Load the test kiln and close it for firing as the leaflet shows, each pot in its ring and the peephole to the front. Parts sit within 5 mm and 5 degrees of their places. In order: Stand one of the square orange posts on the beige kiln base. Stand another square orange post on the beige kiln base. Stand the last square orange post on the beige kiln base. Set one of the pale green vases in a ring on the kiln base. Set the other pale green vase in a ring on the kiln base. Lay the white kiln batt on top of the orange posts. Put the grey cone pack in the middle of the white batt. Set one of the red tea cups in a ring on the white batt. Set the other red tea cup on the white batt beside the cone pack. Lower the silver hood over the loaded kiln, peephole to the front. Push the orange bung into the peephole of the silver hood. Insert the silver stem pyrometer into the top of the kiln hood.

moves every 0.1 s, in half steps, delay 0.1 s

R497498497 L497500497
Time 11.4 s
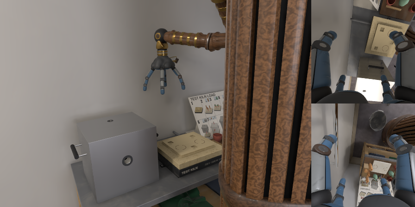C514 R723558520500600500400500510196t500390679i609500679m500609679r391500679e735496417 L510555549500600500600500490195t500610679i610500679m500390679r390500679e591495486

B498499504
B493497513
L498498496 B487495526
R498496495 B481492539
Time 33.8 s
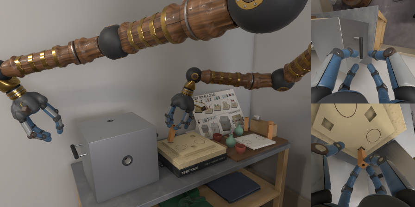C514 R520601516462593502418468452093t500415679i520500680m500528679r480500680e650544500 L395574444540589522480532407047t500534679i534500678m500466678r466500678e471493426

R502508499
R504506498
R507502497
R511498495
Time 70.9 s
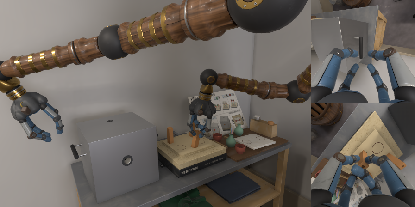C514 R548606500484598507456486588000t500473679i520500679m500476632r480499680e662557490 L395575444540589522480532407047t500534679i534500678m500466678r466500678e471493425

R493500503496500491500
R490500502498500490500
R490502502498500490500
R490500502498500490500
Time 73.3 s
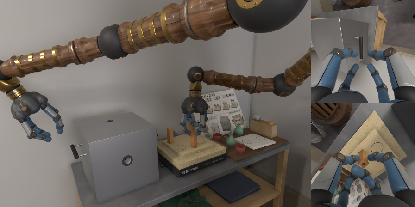C514 R544600501497600504454495589000t500473679i532500679m500476632r468500679e649549497 L395574444540589522480532407047t500534679i534500678m500466678r466500678e471493426

R504444498e494446540
R503458501e497446537
R502478499e496466521
R504492498
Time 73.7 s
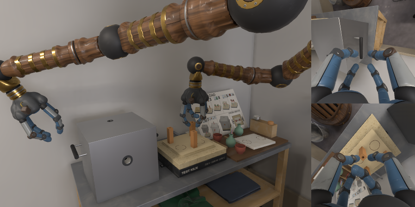C514 R544592501497600504454495589000t500473679i532500679m500476632r468500679e649540503 L395574444540589522480532407047t500534679i534500678m500466678r466500678e471493426

R504498498
hold
R505500502t500499500i496500500m500521527r504500500
R519504509m500544542
R537508518498498501500
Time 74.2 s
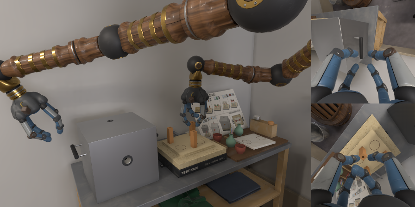C514 R545591501497600504454495589000t500472679i532500679m500480639r468500679e650539504 L395574444540589522480532407047t500534679i534500678m500466678r466500678e471493426

R556514532498488501500m500534522
R573518540499478498500e563494504
R582520544499474498500e572488505
R586522549499476498500e574490499
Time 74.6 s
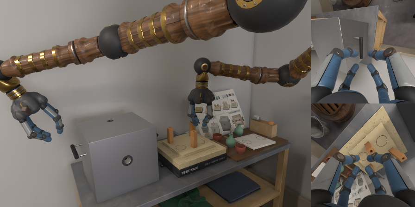C514 R555595508497600503447496585034t500472679i529500679m500525677r472500679e661540504 L395574444540589523480532407047t500534679i534500678m500466678r466500678e471493426

R586524549497478499500e573492496
R588524548497478497500e569490493
R587522551498478496500e565488493
R587522551499478498500e562486492
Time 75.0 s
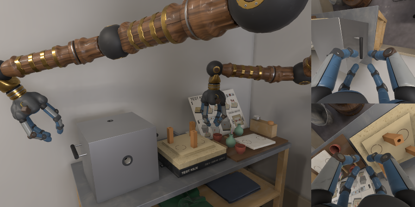C514 R574600519498600501432498574037t500472679i528500679m500528679r472500679e679538502 L395574444540589522481532407047t500534679i534500678m500466678r466500678e471493425

R588524548499478498500e561486490
R585524547499476498500e555484491
R580528545499478498500e546486490
R574532541499480498500e537490490
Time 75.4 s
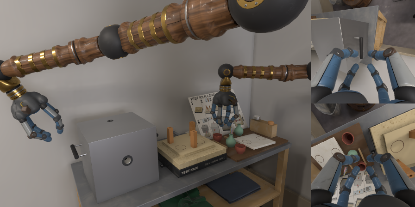C514 R595606531499600500419499558037t500472679i528500679m500528679r472500679e697534499 L395574444540589522480532407047t500534679i534500678m500466678r466500678e471493425

R552534527499488498500e522498490
R528530514
R513518505
hold
